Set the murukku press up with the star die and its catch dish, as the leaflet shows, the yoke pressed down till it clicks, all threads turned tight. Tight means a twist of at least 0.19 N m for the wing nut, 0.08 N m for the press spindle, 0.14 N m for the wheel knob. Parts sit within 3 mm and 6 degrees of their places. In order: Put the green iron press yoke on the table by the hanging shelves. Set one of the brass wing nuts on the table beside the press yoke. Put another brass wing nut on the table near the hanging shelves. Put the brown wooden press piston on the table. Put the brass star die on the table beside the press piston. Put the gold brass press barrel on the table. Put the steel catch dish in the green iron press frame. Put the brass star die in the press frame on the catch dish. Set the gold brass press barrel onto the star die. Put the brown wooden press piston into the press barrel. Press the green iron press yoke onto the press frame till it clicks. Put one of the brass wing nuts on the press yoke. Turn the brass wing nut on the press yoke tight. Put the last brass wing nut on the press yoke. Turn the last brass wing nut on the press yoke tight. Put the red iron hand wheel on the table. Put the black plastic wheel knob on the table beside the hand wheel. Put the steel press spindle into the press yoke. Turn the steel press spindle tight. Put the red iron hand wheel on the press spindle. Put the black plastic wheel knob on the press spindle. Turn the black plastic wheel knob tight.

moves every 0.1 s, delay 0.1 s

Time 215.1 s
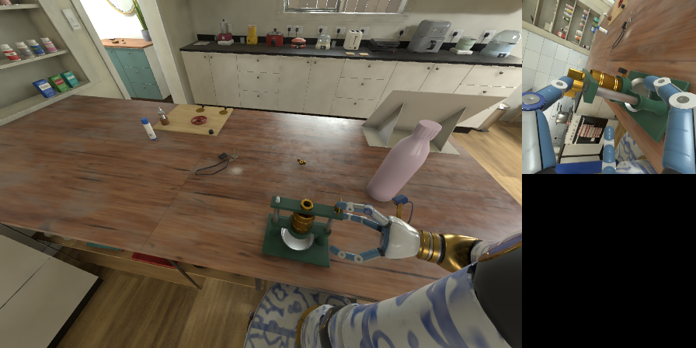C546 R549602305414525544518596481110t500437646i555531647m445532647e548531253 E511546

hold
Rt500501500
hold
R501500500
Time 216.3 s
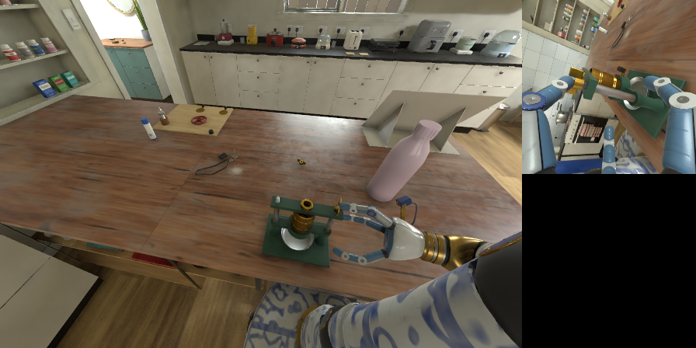C546 R551602304414525544519596481110t500437647i555531647m445532647e549532254 E511546

R502500499
hold
hold
Rt500499500
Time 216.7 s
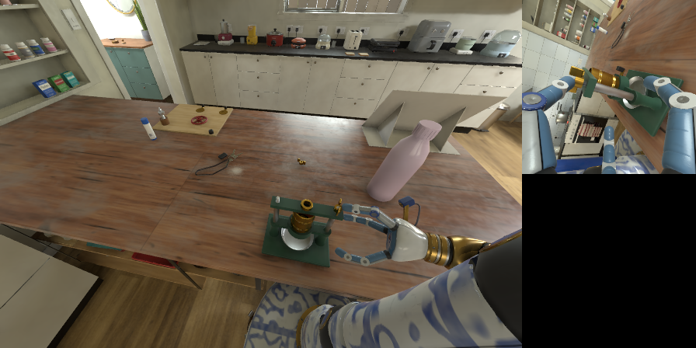C546 R552602304414525544518596481110t500437647i555531647m445532647e549532254 E511546

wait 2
R502497499
R505494497t500503500i498499500m502499500
R507492496t500509500i493496500m507496500
R507491497t500512500i490494500m510494500
R506489498499500496500i490494500m510494500
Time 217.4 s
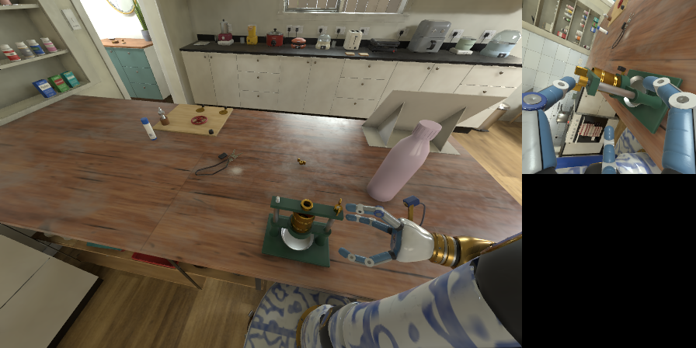C546 R553600303414525544519596481105t500440647i553530647m448530647e549532254 E511546

R504487499497500492500t500506500i490494500m510494500
R501486501496500488500i490494500m510494500
R498487503495499486500t500504500i490494500m510494500
R495486504493499483500t500507500i489494500m510494500
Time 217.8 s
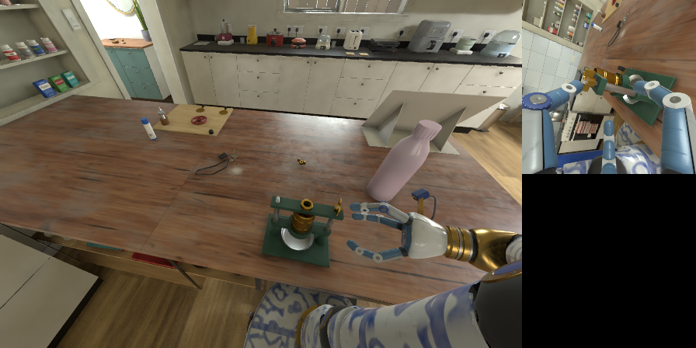C546 R555595302418538542531592477077t500450647i539522647m461522647e541532245 E511546

R493484505491499479500t500511500i490495500m509495500
R489482507489499473500t500512500i495498500m505497500
R486481508487498469500i499500500m501499500
R484480509485497465500t500503499i494496498m506496498e474508481
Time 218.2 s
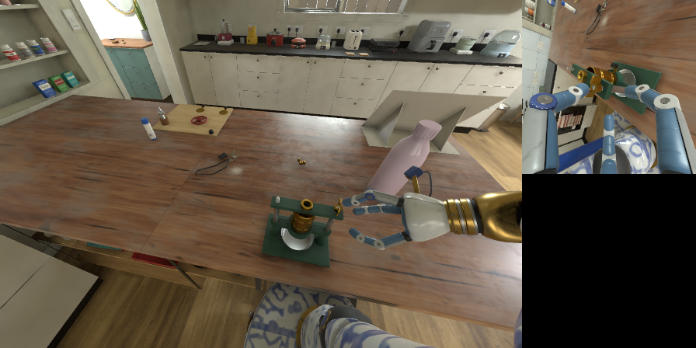C546 R553590304432565534556576467056t500461647i529517647m470517647e532533235 E511546

R483480509484497464500t500502500i499499500m502499500
R483482508486497468500t500502499i498498499m502499499
R485484507488497473500t500507498i494497498m506497498
R489487505490498480500t500500501i500500501m500501500
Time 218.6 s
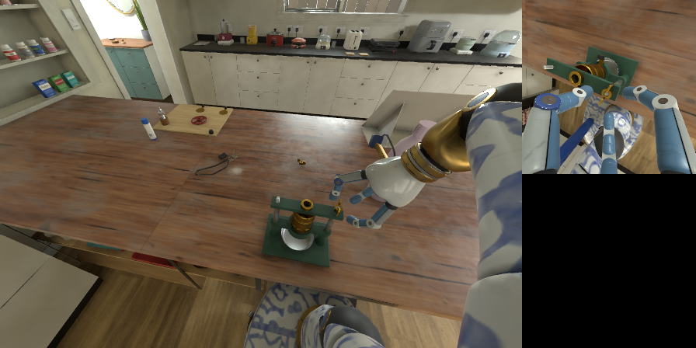C546 R548583307472595513585531458049t500465646i527515646m473515646e524536230 E511546

R492489504493499486500t500503500i496498500m504498500
R495492502495499491500t500499501i504502501m496502501
R496495501497499494500m497501501
R498498501498499496500
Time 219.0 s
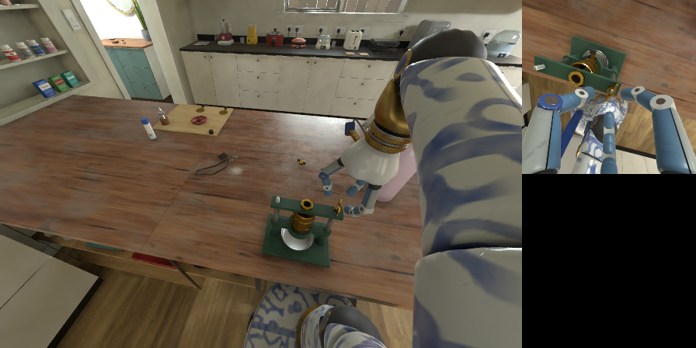C546 R545578308496600501591504458044t500468646i525515646m475515646e523535233 E511546

R500500500
R500503500499500499500
R500505500499500499500
R500504500
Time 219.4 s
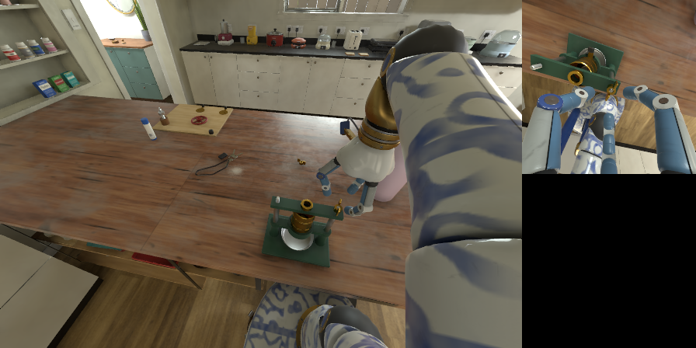C546 R544578309499600500591501459048t500468646i528516646m473515646e523535233 E511546

hold
R500501500
hold
hold
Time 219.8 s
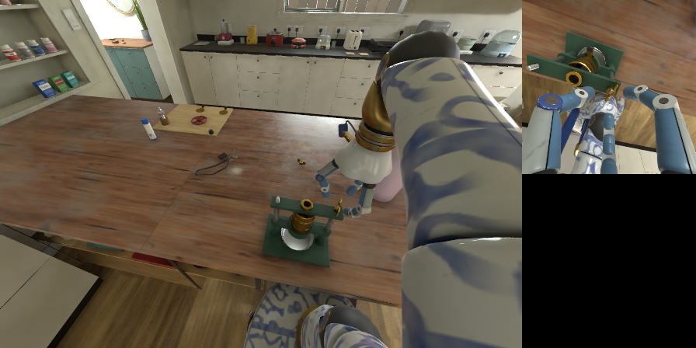C546 R544579309499600499591500459048t500468646i528516646m473515646e523535233 E511546

hold
hold
R503507500500501499500t500504500i497498500m503499500
R504515500t500504499i495497499m506497499
R503516500499501499500t500501500i499500500m502499500
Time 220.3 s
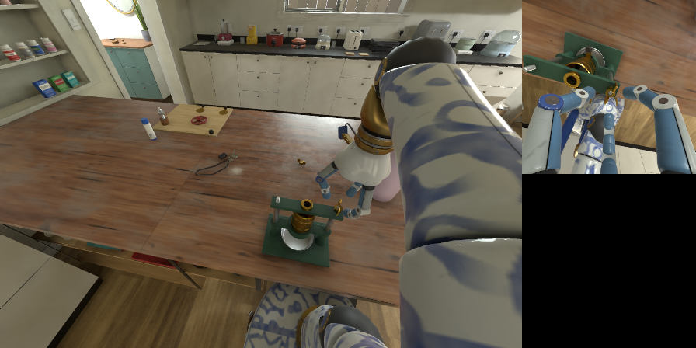C546 R545581309500600499591500458045t500470646i526515646m474515646e523536233 E511546

R502513500t500503499i497498499m503498499
R502512500500501500500t500509497i490494496m510494496
R501510500t500503501i497498501m502499501
R500506500t500501502i499499502m501499502
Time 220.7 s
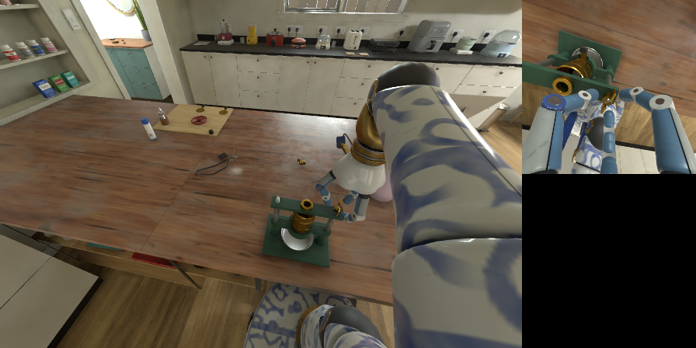C546 R546588308500600498590499457028t500477645i519511644m482511644e523536232 E511546

Rt500500502i500500502m500500502
Rt500504500i497498500m503498500
Rt500505500i496498500m505497500
Rt500505500i496498500
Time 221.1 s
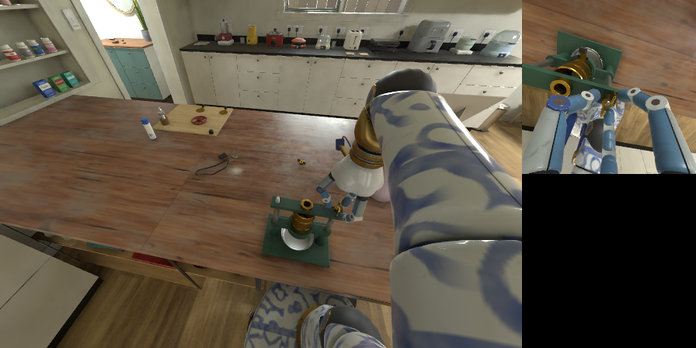C546 R546588309500600499590499457028t500478646i519511646m482510646e523536232 E511546

Rt500505500i496498500m504498500
Rt500505500i496498500m505497500
Rt500505500i496498500
Rt500500499i496498500m505497500
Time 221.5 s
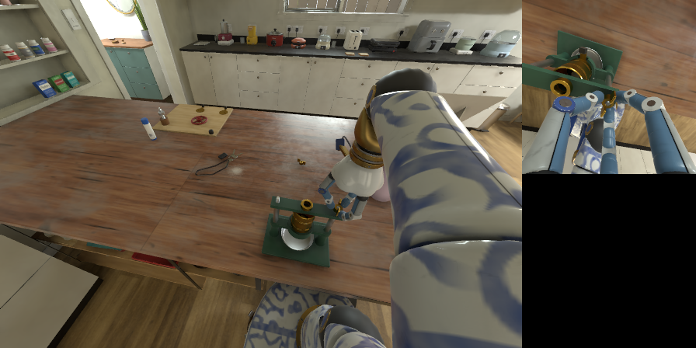C546 R546588309500600499590499457017t500483647i515508646m486508647e523536232 E511546

Rt500499499i496498500m501499499
Rt500504499i498498499m504497498
R500500500t500511496i491494495m512493493
Rt500517493i484490489m520489488
Rt500514494i487492492m517490490
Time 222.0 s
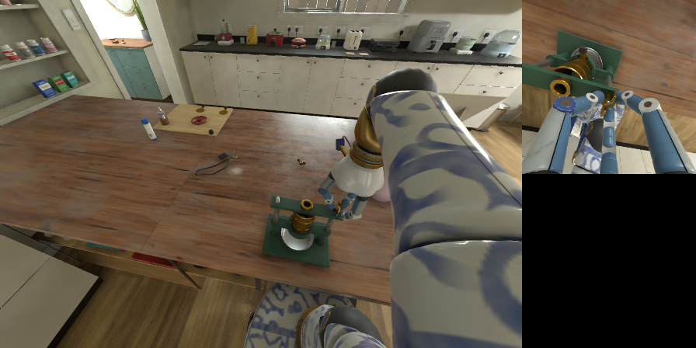C546 R546588308500600499590499457012t500485647i511507646m488507647e522536232 E511546

R500500500i487492492
R501501500t500514493i487491491m517489489
Rt500513494i488492492m516490490
Rt500514493i487491491m517489489
Rt500515492i485490490m519488488
Rt500517491i483489489m521487486
R500501500500501500500t500518490i482489488m522487485
R500501500500508500500
R500501500500517500500t500517491e499501500
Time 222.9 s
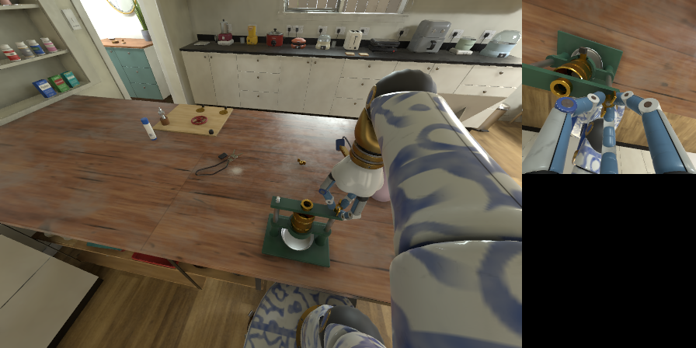C546 R546589309500600499590499456012t500485646i511507645m488507647e522536232 E511546

R500500500500523499500e501500499
R501500500500523499500t500513494i486492492m515488490
R501501500500516500500t500504498i494498497m505495497
Rt500499500i500501500m499499500
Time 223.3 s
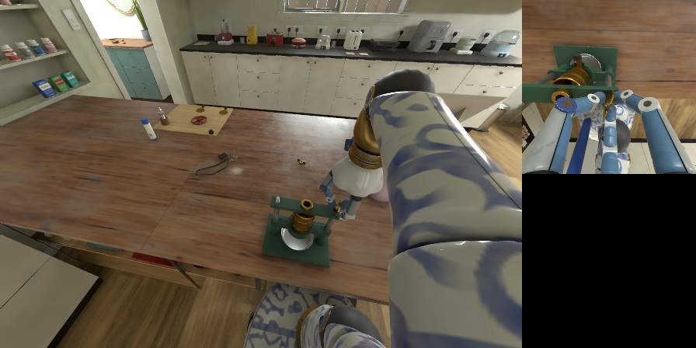C546 R546589308501600498574498433012t500485646i512505645m489509646e522536232 E511546

Rt500499500i500502500m498500500
Rt500499500i501502500m498500500
Rt500498500i502502500m497500500
Rt500495499i505504500m493502500
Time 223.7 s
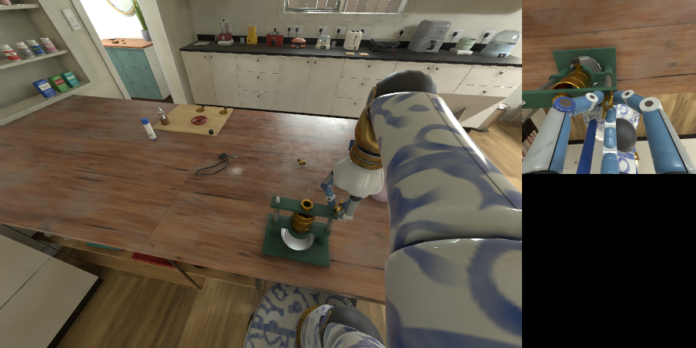C546 R546589308500600498570499429016t500483647i513507646m487510647e522536232 E511546

Rt500488500i510506501m487505500
Rt500487500i513508501m482508500
Rm487506500
Rm495503500
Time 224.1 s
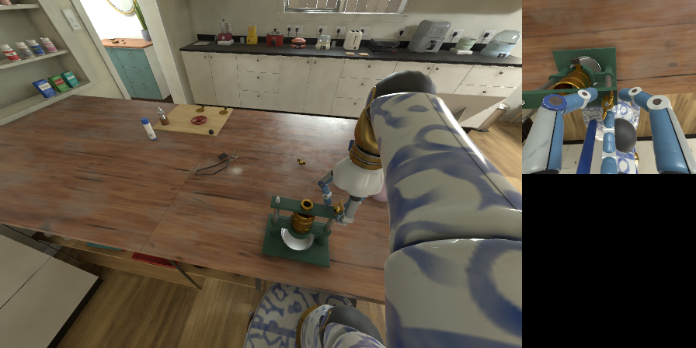C546 R546589308500600498570499429042t500470647i523513647m473515647e522536232 E511546

Rm501500500
R500499500i501501500
R504495496
R508492493
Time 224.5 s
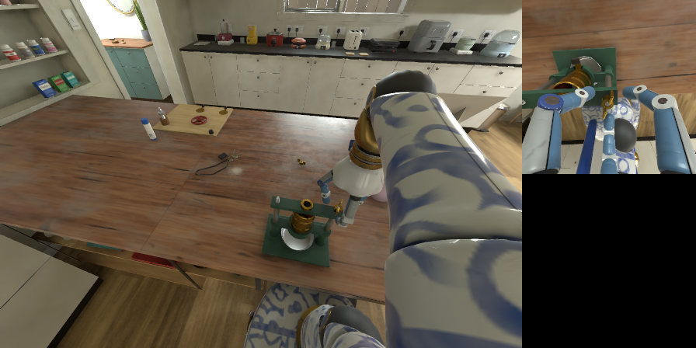C546 R546589308500600498570499429048t500468647i527516647m472516647e522536232 E511546

R513494497500498500500
R517498503500496500500
R519500503500495500500
R518500497500495499500
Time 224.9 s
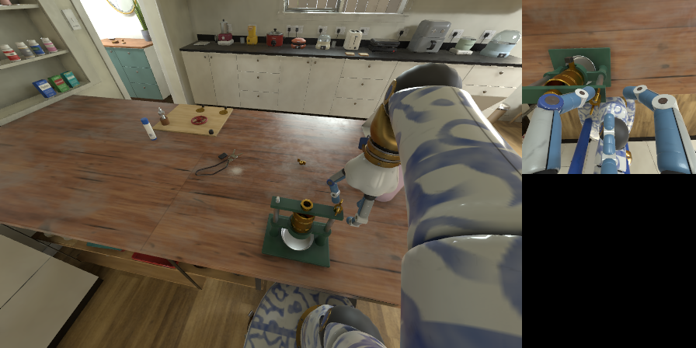C546 R553587307500600499574499432049t500467647i528516647m472516647e523535233 E511546

R514500490500495499500
R510500486500495500500t500503499
R503499484500495500500t500504499
R497500484500495499500t500505499
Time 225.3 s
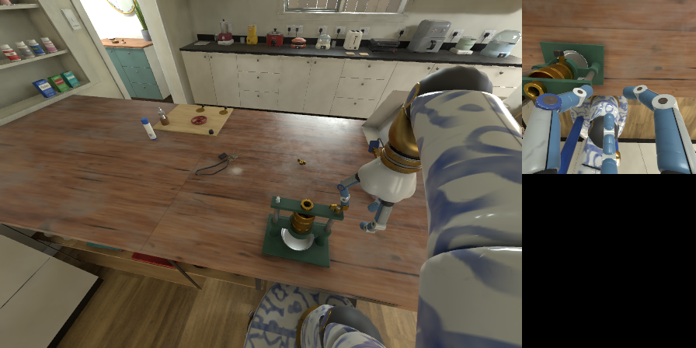C546 R557587303500600499578499437050t500465647i528516647m472516647e523536232 E511546

R490500487499494499500t500506499
R485500492499494500500
R483500499499494501500
R483500506500495500500
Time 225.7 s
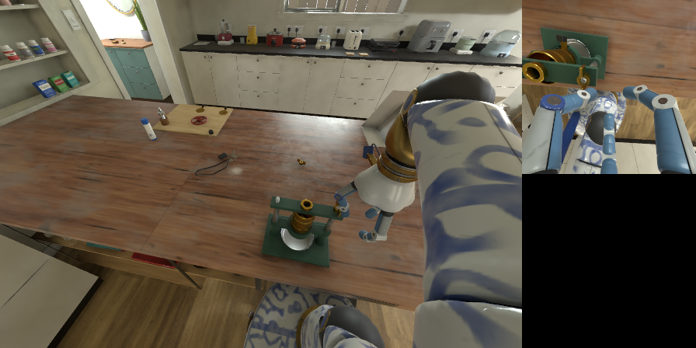C546 R552587299501600499582499443045t500472646i528516647m472516647e520538227 E511546

R487501512500495500500t500497501
R491501517500494500500t500494501
R498501519500494501500t500493502
R505501519500495501500t500492502
